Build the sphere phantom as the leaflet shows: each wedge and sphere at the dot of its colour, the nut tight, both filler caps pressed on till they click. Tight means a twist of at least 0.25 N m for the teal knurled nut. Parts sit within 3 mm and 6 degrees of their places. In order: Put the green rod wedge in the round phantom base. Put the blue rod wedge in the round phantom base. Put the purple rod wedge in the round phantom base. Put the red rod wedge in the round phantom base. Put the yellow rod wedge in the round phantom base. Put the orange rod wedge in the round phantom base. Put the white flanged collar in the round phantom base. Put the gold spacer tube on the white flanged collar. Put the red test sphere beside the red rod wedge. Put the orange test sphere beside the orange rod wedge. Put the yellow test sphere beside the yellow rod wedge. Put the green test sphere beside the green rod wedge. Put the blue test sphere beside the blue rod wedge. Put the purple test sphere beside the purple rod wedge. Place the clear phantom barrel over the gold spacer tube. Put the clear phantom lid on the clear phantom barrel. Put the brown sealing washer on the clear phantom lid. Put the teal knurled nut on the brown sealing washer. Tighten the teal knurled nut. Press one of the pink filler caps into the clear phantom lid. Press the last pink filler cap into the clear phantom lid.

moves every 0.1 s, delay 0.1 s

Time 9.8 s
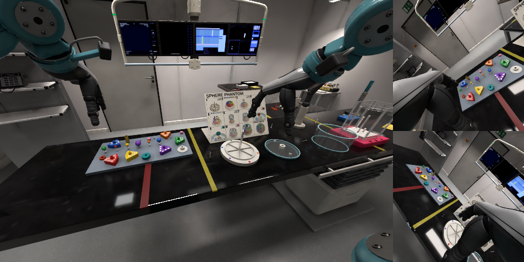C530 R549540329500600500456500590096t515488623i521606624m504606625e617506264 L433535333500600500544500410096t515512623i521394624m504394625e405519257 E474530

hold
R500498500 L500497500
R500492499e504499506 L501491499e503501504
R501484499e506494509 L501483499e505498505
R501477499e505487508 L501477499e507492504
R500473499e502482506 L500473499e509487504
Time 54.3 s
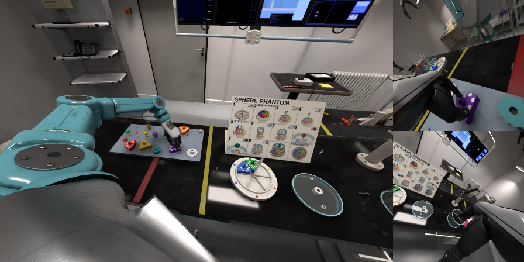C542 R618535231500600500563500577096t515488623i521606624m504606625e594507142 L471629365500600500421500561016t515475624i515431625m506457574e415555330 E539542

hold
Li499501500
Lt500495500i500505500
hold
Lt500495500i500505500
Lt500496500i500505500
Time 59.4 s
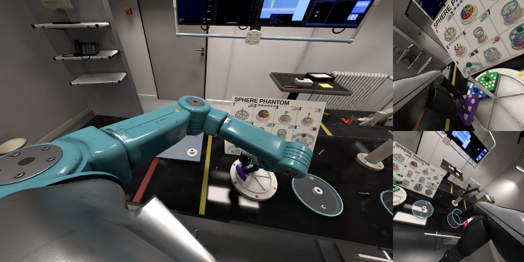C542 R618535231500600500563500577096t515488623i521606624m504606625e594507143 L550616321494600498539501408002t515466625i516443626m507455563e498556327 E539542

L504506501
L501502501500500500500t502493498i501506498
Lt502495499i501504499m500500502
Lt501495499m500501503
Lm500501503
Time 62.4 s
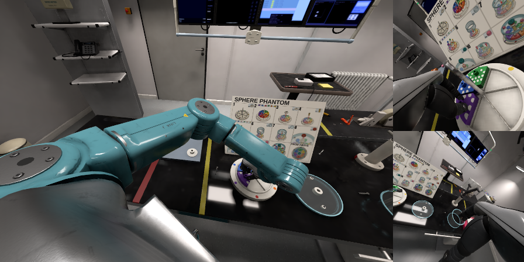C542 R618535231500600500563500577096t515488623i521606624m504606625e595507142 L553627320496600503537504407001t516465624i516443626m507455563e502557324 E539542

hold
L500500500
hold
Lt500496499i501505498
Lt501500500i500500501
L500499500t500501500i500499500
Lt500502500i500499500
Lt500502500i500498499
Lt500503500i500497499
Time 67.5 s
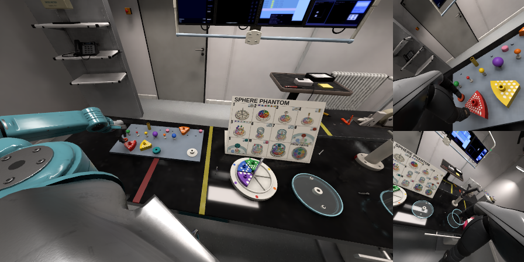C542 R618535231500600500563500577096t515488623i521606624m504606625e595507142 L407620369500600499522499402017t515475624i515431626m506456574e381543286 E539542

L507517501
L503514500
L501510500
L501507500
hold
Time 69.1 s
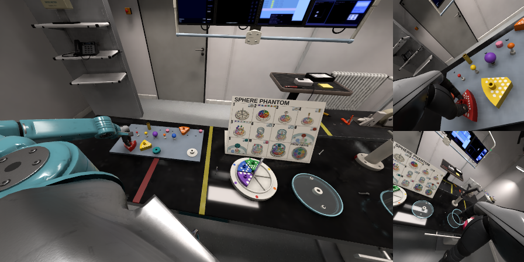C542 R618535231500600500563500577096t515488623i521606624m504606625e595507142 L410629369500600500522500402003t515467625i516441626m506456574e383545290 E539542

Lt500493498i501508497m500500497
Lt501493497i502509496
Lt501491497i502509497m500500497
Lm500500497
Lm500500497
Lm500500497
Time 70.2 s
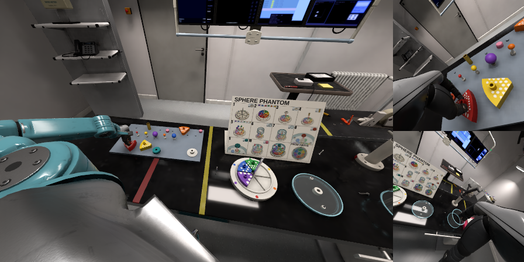C542 R618535231500600500563500577096t515488623i521606624m504606625e595507142 L410627369500600500522500402002t515466624i517443626m506456566e382545290 E539542

L515480495500505499500e498498492
L528479490500510499500e498498492
L542480485500514499500e499497496
L552483481499517499500e501497503
L556488480499518499500
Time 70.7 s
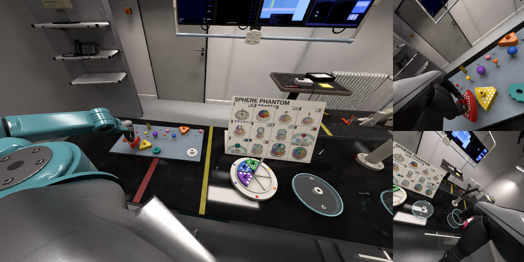C542 R618535231500600500563500577096t515488623i521606624m504606625e595507142 L421617365501600500510500400002t515466624i517443626m507456564e381543286 E539542

L558491481500519499500
L558496481500519499500
L559499480499518499500
L558502480499518499500e514505533
L558504480499518499500e518506536
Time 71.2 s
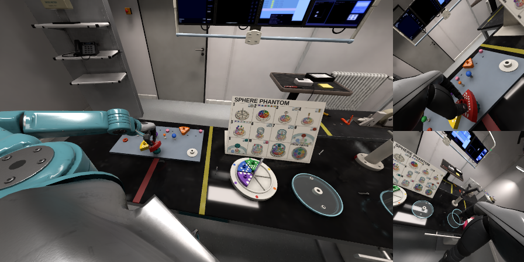C542 R618535231500600500563500577096t515488623i521606624m504606625e595507142 L451614355502600499476500403002t515466624i517443626m507456563e385542296 E539542

L558504480499517499500
L558504479499517499500
L557503478499517499500
L557502477499517499500
L557500476499516499500t502491498m500499499
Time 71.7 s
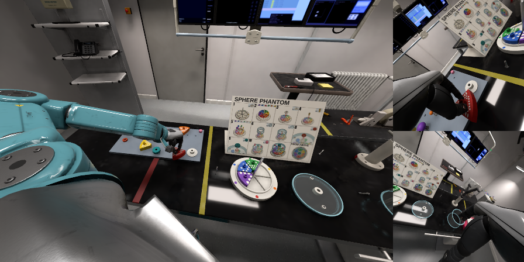C542 R618535231500600500563500577096t515488623i521606624m504606625e594507142 L482615344502600497447499415002t515466624i517443626m507456563e398544317 E539542

L556499475500516499500e548501538
L556498474500516499500e552498535
L556496475499516499500
L556496474499516499500
L556496474499516499500
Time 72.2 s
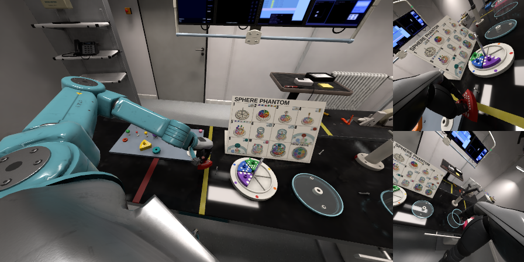C542 R618535231500600500563500577096t515488623i521606624m504606625e594507142 L511615331502600495425499434002t516466624i517443626m507455563e424545336 E539542

L556496475499516500500
L556497476499516500500e559497509
L556498477499515499500e558495504
L555498479499515499500
L550499482499514499500
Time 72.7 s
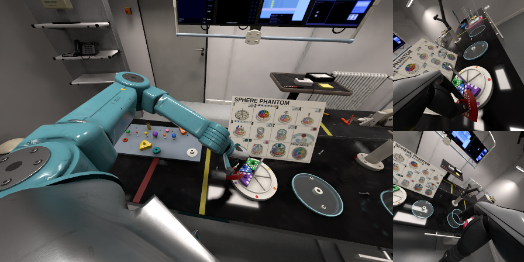C542 R618535231500600500563500577096t515488623i521606624m504606625e594507142 L541614317500600493409498458002t516466624i517443626m507455563e455545343 E539542

L544500485499512499500
L533507492499509499500
L523512498499506499500
L512513502499503499500
L504510503
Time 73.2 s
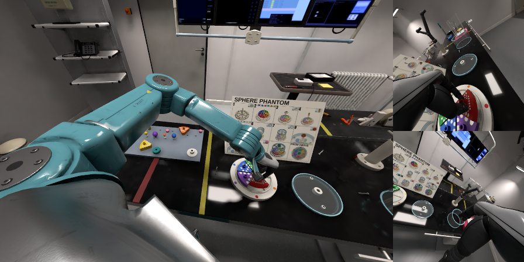C542 R618535231500600500563500577096t515488623i521606624m504606625e594507142 L561616311499600492403497477002t516466624i517443626m507455563e474546340 E539542

L500506502
L500502501
hold
hold
hold
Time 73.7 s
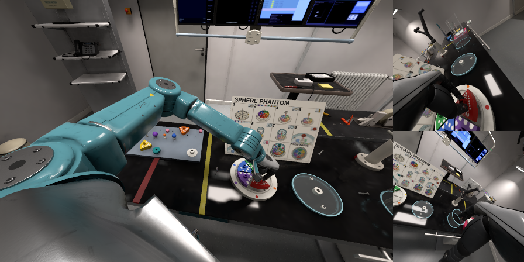C542 R618535231500600500563500577096t515488623i521606624m504606625e595507142 L563619312500600491403498477002t516466624i517443626m507455563e475548340 E539542

L499501500
L500503501500498501500e502498500
L500505502500497501500
L500505502
L500505501500499500500
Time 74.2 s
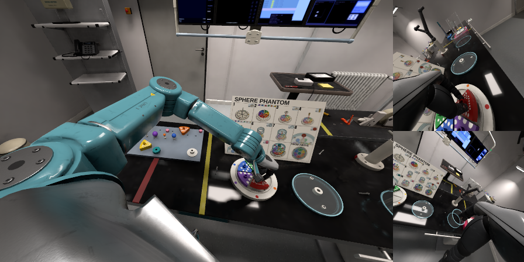C542 R618535231500600500563500577096t515488623i521606624m504606625e594507142 L562620312499600491403497475002t516466624i517443626m507455563e476547339 E539542

L500505501
L500505500
L500505500
L500506500
L500506500
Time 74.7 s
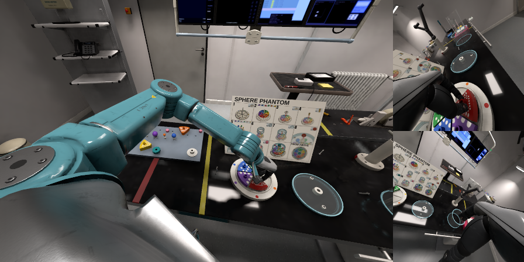C542 R618535231500600500563500577096t515488623i521606624m504606625e594507142 L562623312499600491403497474002t516466624i517443626m507455563e476549339 E539542

L500505500
L500505501501500500500
L500505500503500500500
L500504499505500500500
L500503498505500499500
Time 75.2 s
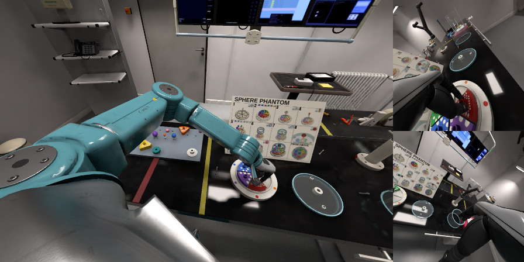C542 R618535231500600500563500577096t515488623i521606624m504606625e594507142 L562626313499600493403497474002t516466624i517443626m507455563e477551339 E539542

L500503498505500499500
L500503498
hold
hold
Lt501493498i500506498
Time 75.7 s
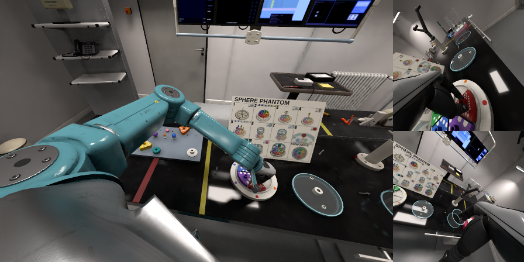C542 R618535231500600500563500577096t515488623i521606624m504606625e594507142 L562627312500600499403500474003t516467624i516442625m507455563e478553338 E539542

Lt501498499i500502499
L499501500t500501500i500499500
Lt500501500i500499500
Lt500502500i500498500
L500500500t500503500i500497500
L500497500t500506500i499493500m500500502
L499492500500499500500t500508500i499489500
L494487499500496500500t500505500i499492500m500501507
L486485498500491500500i500496500m500503506e492492503
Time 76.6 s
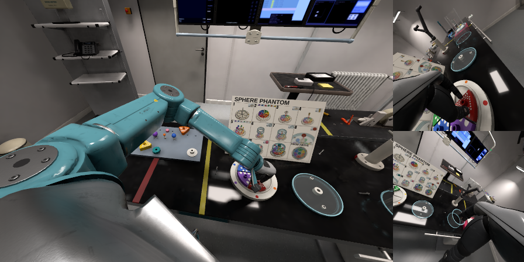C542 R618535231500600500563500577096t515488623i521606624m504606625e594507142 L562625312500600499404500473015t515474624i516433625m507455564e477552339 E539542

L473486498501483500500m500501508e485494505
L460489501501477500500i500501500m500501504
L450492508500474500500
L444494517500473500500m500499502
L443497525500474501500e456500504
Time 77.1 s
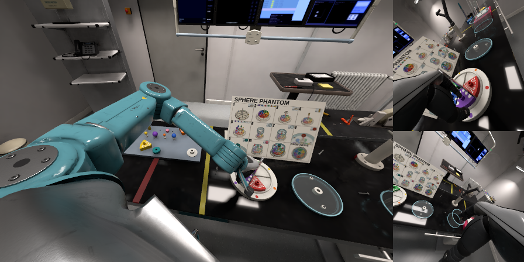C542 R618535231500600500563500577096t515488623i521606624m504606625e594507142 L543619314501600500419501441016t515475624i516431626m507457573e467552341 E539542

L444499529500477501500e453496501
L446500532500480501500e448495498
L446501533500481501500e445495494
L446501533500480501500e445495490
L446501532500480501500e448496485
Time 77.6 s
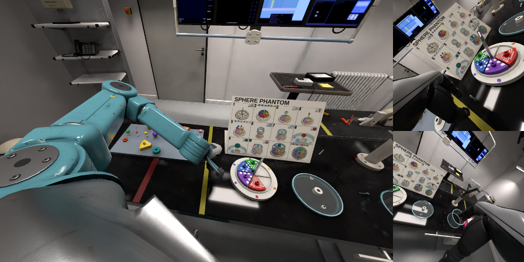C542 R618535231500600500563500577096t515488623i521606624m504606625e595507142 L514618330501600500448500415016t515475624i516431626m507456574e440550341 E539542

L445502529500480501500e449494482
L444501528500480500500
L443500525500480500500
L442500523500479501500
L442500522501478501500
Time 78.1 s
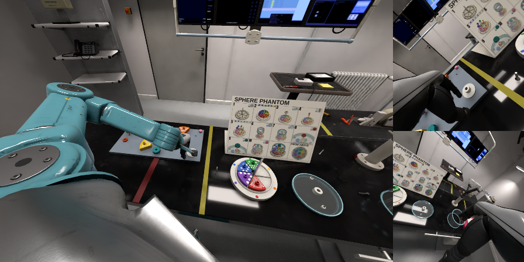C542 R618535231500600500563500577096t515488623i521606624m504606625e595507142 L485618344501600500482500402016t515475624i516431626m507456574e413547330 E539542

L441500521501478501500
L441500520500478501500
L441500520500479500500
L442501521500479500500
L443501520500479500500e481497474
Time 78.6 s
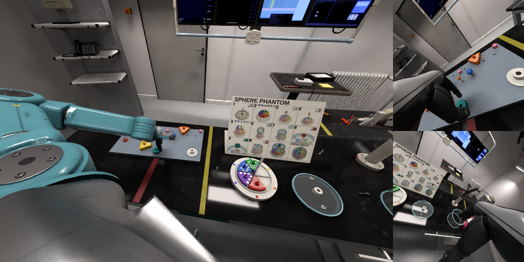C542 R618535231500600500563500577096t515488623i521606624m504606625e595507142 L454618355501600500521500402016t515475624i516432626m507456574e395543314 E539542

L449500519500481501500e486499479
L455500517500484501500e490500484
L464500515500487501500
L471501512500490500500
L481501508500493500500
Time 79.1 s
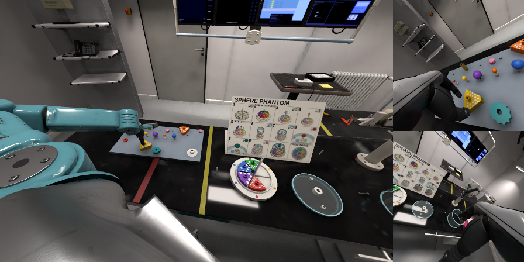C542 R618535231500600500563500577096t515488623i521606624m504606625e595507142 L431619365500600500549500413016t515475624i516432626m507456574e388542303 E539542

L488500505501496500500
L494500502501498501500
L498500501
hold
hold
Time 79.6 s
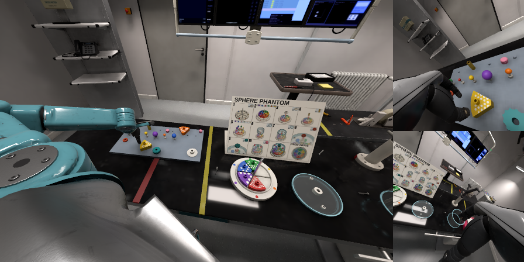C542 R618535231500600500563500577096t515488623i521606624m504606625e595507142 L426619366500600500554500416016t515475624i516432626m507456574e387542302 E539542

hold
L503504502
L506508504
L509514507499500500500
L509517507
L506517505
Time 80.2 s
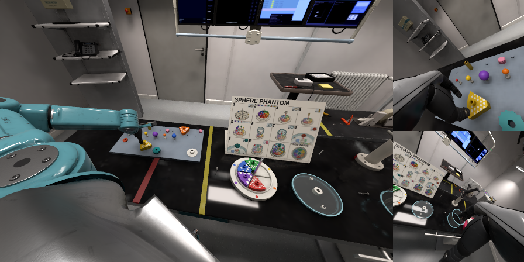C542 R618535231500600500563500577096t515488623i521606624m504606625e595507142 L428622368500600500554500416016t515475624i516432626m507456574e390543306 E539542

L503514502
L501510500
L500506500
L500503500
hold
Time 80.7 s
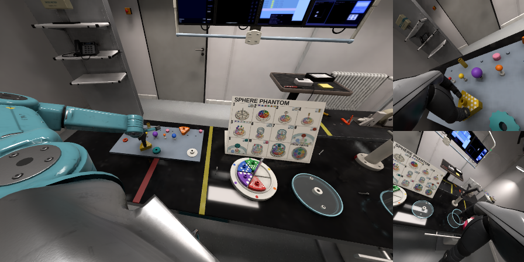C542 R618535231500600500563500577096t515488623i521606624m504606625e595507142 L430629369500600500554500416016t515475624i516432626m507456574e393543311 E539542

hold
Lt500495500i500505500
hold
Lt500495500i500506500
Lt500495500i500506500
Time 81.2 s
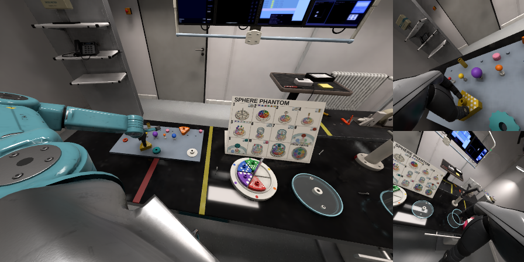C542 R618535231500600500563500577096t515488623i521606624m504606625e595507142 L430629369500600500554500416011t515471624i515435626m507456574e393543311 E539542

Li500506500
Lt500496500i501507500
Lt500495500i501507500
Lt500499500i501503500
Lt500496499i501506498m500500499
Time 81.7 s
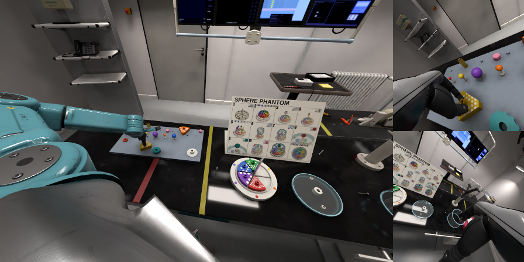C542 R618535231500600500563500577096t515488623i521606624m504606625e595507142 L430629369500600500554500416003t515467625i516441627m507456574e393543311 E539542

Lt500492497i501509496m500500497
hold
Lt501490497i502509497m500500497
Lt501493498i501507498m500500497
Lt501495499i501505499m500500497
Lm500500497
L500500501
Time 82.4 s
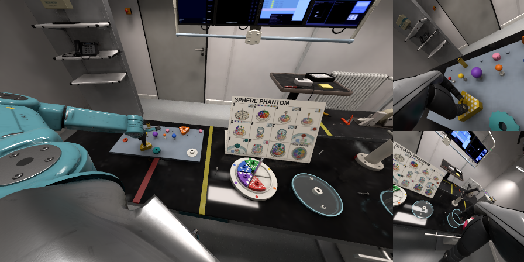C542 R618535231500600500563500577096t515488623i521606624m504606625e595507142 L430629369500600500554500416002t515467624i516443626m507456569e393543311 E539542

L500496501t501494499
L501492500
L502486500500501500500
L505482499500503500500
L519483496500510500500
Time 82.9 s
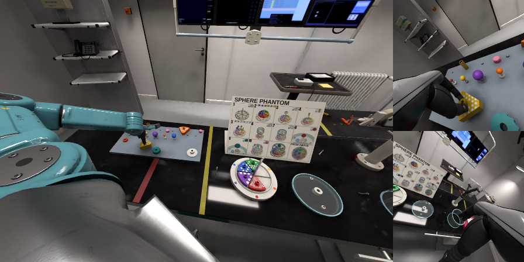C542 R618535231500600500563500577096t515488623i521606624m504606625e595507142 L430625369500600500553500415002t516467625i516442626m507456567e392543309 E539542

L537487493500518500500
L552490490500525500500t501493498i501507498
L559492489500529501500t501492498i501508498m500500499
L562494487501531501500t501491497i501509497m500500498
L562496486501531500500t500490497i501510497m500500497
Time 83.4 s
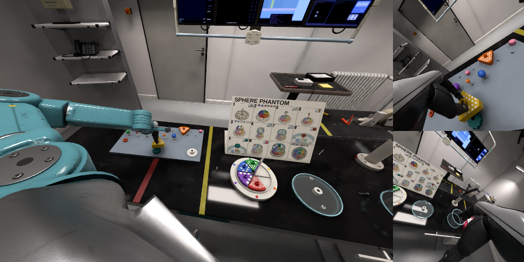C542 R618535231500600500563500577096t515488623i521606624m504606625e595507142 L453619365499600500516501401002t516466625i516442626m507456567e394543313 E539542

L562496486500531500500
L562497486500532500500t500491497m500499498
L562497486501532500500m500499498
L562498486501531500500e529504525
L562498487501531500500e535500526
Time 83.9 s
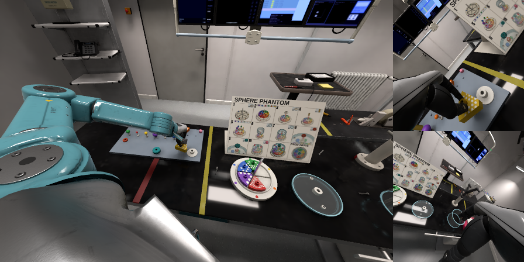C542 R618535231500600500563500577096t515488623i521606624m504606625e595507142 L486617357498600503460502408002t516466624i516443626m507455563e406546325 E539542

L562497488501531500500
L563497489500530499500
L563497490500530499500
L563496492501530499500
L563496493501529499500
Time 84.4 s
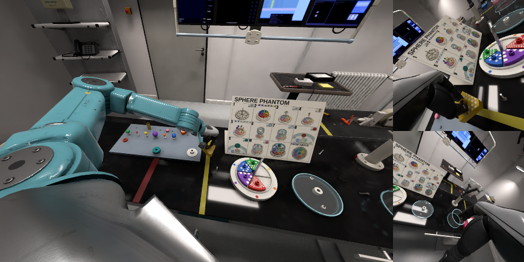C542 R618535231500600500563500577096t515488623i521606624m504606625e594507142 L516616352500600504421502439002t516466624i516443626m507455563e426546337 E539542

L563496493501529499500e554491513
L562497492501529499500
L561496490501530499500
L560496485501531499500
L556496480501532499500
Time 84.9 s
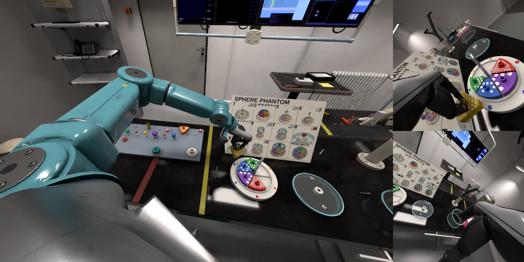C542 R618534231500600500563500577096t515488623i521606624m504606625e594506142 L551613346503600505400503494002t516466624i516443626m507455563e455541343 E539542

L551498474501532499500
L543499472500530499500
L534500472500527499500
L521506475501521498500
L511512481501514497500
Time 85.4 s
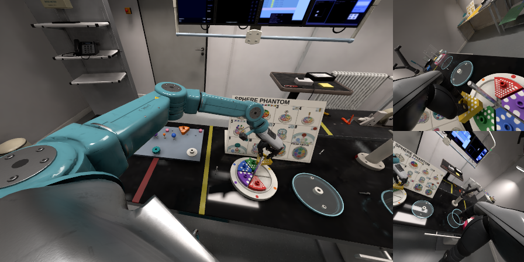C542 R618534231500600500563500577096t515488623i521606624m504606625e594506142 L574613333506600502411505545002t516466624i516443626m507455563e480550338 E539542

L503513489501508498500
L499510495e502503498
L498506498
L499502500
hold
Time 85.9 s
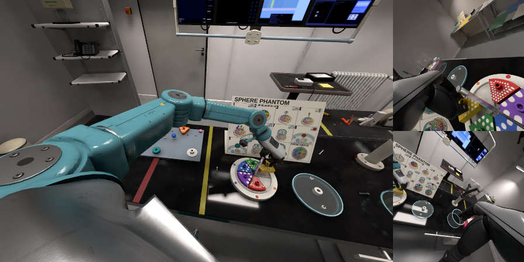C542 R618535231500600500563500577096t515488623i521606624m504606625e594507142 L576618329509600503416506554002t516466624i516443626m507455563e484555335 E539542

hold
hold
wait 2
L500501500500502499500
L500503501500504497500
L499505501500504497500
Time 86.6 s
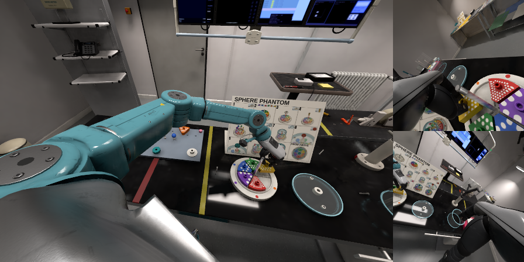C542 R618535231500600500563500577096t515488623i521606624m504606625e594507142 L576619329509600503416506554002t516466624i516443626m507455563e484555335 E539542

L499505501500504498500
L500505500
L500505500
L500506500
L500506500
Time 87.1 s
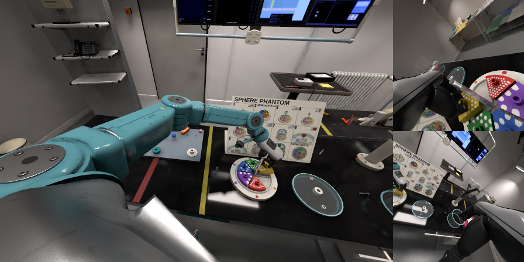C542 R618535231500600500563500577096t515488623i521606624m504606625e594507142 L576621329513599502420509559002t516466624i516443626m507455563e484559335 E539542

L499506500
L499505500
L499505500500500501500
L500505500500500502500
L501505500499500503500
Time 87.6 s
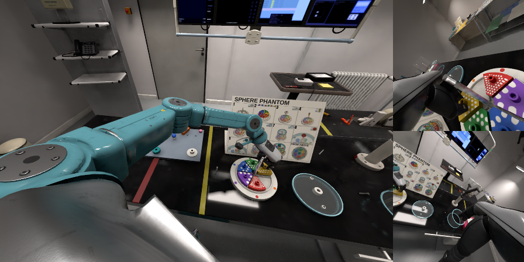C542 R618535231500600500563500577096t515488623i521606624m504606625e594507142 L576624329512599502420509559002t516466624i516443626m507455563e484560334 E539542

L502504500498500504500
L502504500498500505500
L502503501499500504500
hold
L500500500500500501500
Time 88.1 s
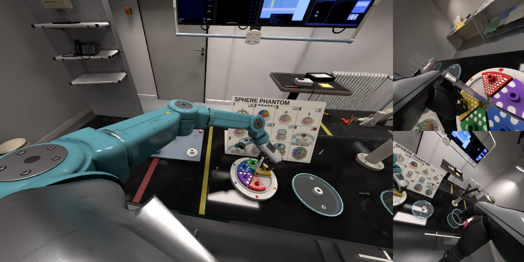C542 R618535231500600500563500577096t515488623i521606624m504606625e594507142 L576627329506600500419505559002t516466624i516443626m507455563e489561332 E539542

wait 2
Lt501494499i501507498
Lt500498499i500503499
Lt500501500i500499500
Lt500501500
Lt500502500i500498500
L500499500t500502500i500498500
L500496500t500506500i499493500m500500502
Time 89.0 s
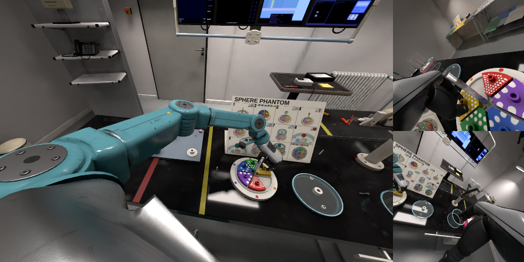C542 R618535231500600500563500577096t515488623i521606624m504606625e594507142 L576626329505600500419504559006t516468624i516441626m507455563e489561331 E539542

L499491501500499500500t500509500i499490499m500499504
L495487504500496500500t500506500m500501505
L490484507500491500500t500502500i500496500m499502507
L482484513500482500500i500499500m499502506e471478517
L475485518500475501500m500501505
